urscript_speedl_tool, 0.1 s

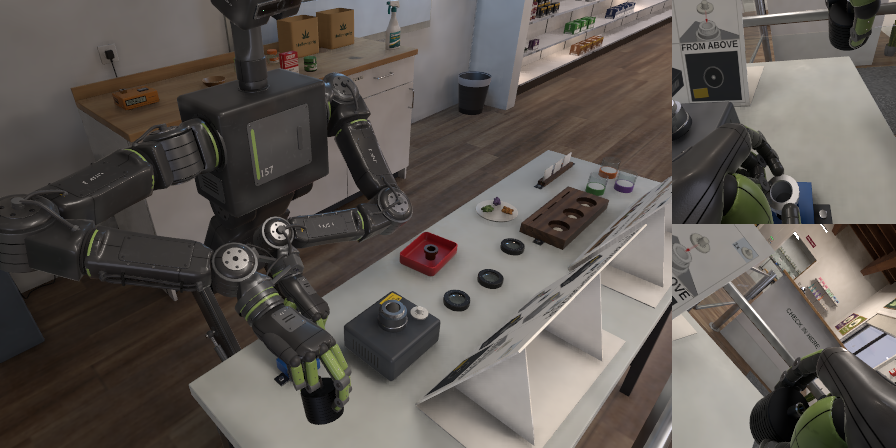R -37 566 423, 22 89 -40, 75 -42 -51, 45, tips 14 15 124, 23 75 126, 7 77 126, -10 43 56, -22 42 51. L -95 678 605, -22 87 -45, -90 0 44, 18, tips 17 -22 107, 17 -66 109, 6 -44 68, -10 -40 60, -21 -40 55. Base. Camera 734, -2 55 84, 100 3 0

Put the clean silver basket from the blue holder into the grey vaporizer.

speedl(in_tool([0.000, 0.000, 0.000, 0.00, 0.00, 0.00]), a=5) # right
rq_move(174) # right
set_thumb([0.000, 0.000, 0.000]) # right
set_index([0.000, 0.000, 0.000]) # right
set_middle([0.000, 0.000, 0.000]) # right
set_ring([0.000, 0.000, 0.000]) # right
set_little([0.000, 0.000, 0.000]) # right
speedl(in_tool([0.028, -0.069, -0.195, 0.00, 0.00, 0.00]), a=5) # left
rq_move(246) # left
set_thumb([0.000, 0.000, 0.000]) # left
set_index([0.000, 0.000, 0.000]) # left
set_middle([0.000, 0.000, 0.000]) # left
set_ring([0.000, 0.000, 0.000]) # left
set_little([0.000, 0.000, 0.000]) # left
set_base([0.000, 0.000, 0.00])
